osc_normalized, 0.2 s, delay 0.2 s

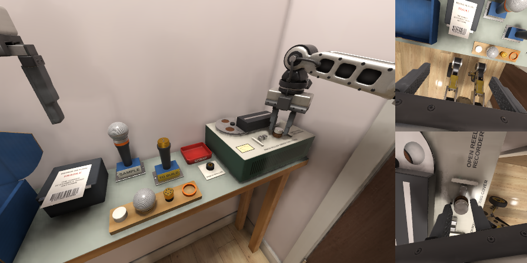R 422 -453 894, 0 0 -100, -91 -41 0, 34. L 381 132 1049, 0 0 -100, 0 -100 0, 110. Base. Camera 123 -35 1133, 80 -34 -50, -39 -92 0

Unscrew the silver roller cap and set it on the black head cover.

[0.000, 0.000, 0.000, 0.000, 0.002, -0.719, 0.38, 0.000, 0.000, 0.000, 0.000, 0.000, 0.000, -1.00, 0.000, 0.000, 0.000]
